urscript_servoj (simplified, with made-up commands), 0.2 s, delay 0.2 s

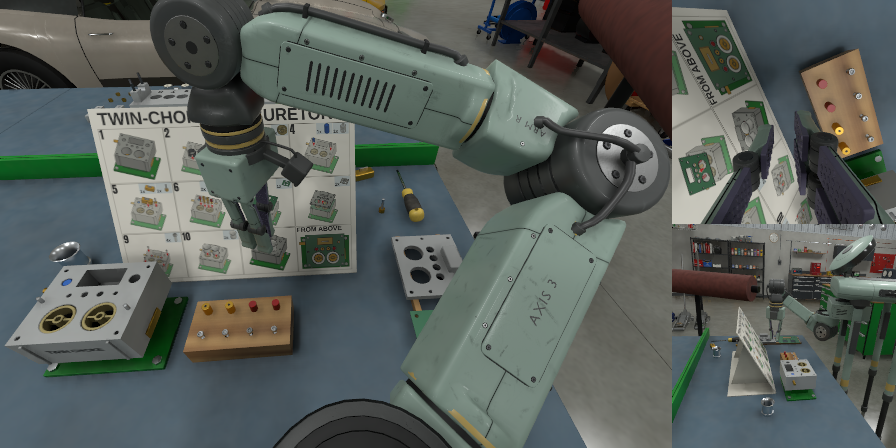R joints 34 112 -58 121 126 -103 14, 496 188 1010, 0 0 -100, -99 11 0, 18. Torso joints 585. Base. Head 13 45. Camera 235 18 1317, 69 15 -70, 22 -98 0
servoj([0.5936, 1.9498, -1.0167, 2.1137, 2.1980, -1.8007, 0.2415])
rq_move(217)
set_torso([0.585])
set_base([0.000, 0.000, 0.0000])
set_head([0.2198, 0.7814])

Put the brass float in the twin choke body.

servoj([0.8301, 1.8849, -0.9897, 2.1045, 2.1624, -1.8731, -0.1318])
